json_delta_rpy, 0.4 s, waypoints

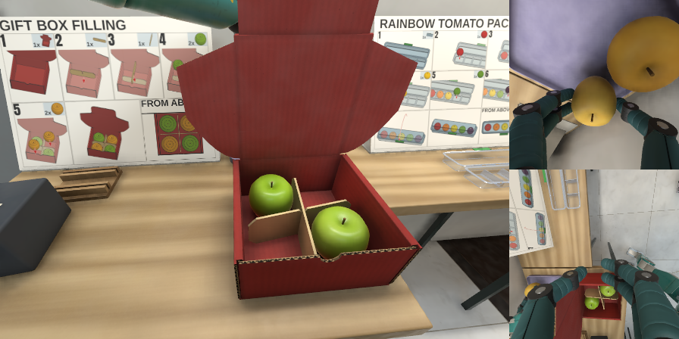R 496 -187 254, 9 5 -99, -90 -42 -10, 20, tips 0 -19 146, 12 18 147, -12 18 147. L 698 152 60, 31 -26 -91, 53 85 -7, 56, tips 0 37 145, 12 -35 146, -12 -36 147. Base. Head 20 37. Camera 189 30 274, 75 27 -61, 34 -94 0

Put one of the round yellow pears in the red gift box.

{"right": {"position": {"x": -0.1, "y": 0.0, "z": 0.0}, "thumb": {"thumb_x": 0.0, "thumb_y": -0.7, "thumb_z": -0.4}, "index": {"index_x": 0.0, "index_y": 0.4, "index_z": 0.1}, "middle": {"middle_x": 0.0, "middle_y": 0.4, "middle_z": 0.1}}, "left": {"position": {"x": -34.5, "y": -3.5, "z": 57.7}, "rotation": {"roll": -1.4, "pitch": 1.0, "yaw": 0.6}, "grip": 0.33, "thumb": {"thumb_x": 0.0, "thumb_y": -19.0, "thumb_z": -3.9}, "index": {"index_x": 0.0, "index_y": 14.5, "index_z": -2.9}, "middle": {"middle_x": 0.0, "middle_y": 15.7, "middle_z": -3.0}}, "head": {"pan": 0.0, "tilt": -0.1}}
